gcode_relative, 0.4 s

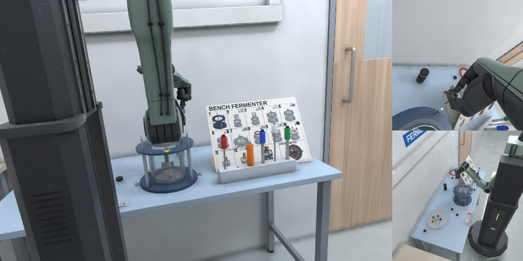R 167 532 274, 3 2 -100, 69 72 4, 7, tips 19 39 148, 21 75 149, 9 54 76, -13 52 68. Base. Camera 65 -532 439, 15 96 -24, 98 -17 -8

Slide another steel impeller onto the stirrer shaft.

G91 G1 X-34.2 Y-42.4 Z15.7 A-0.1 B-0.1 C1.2 S0.0
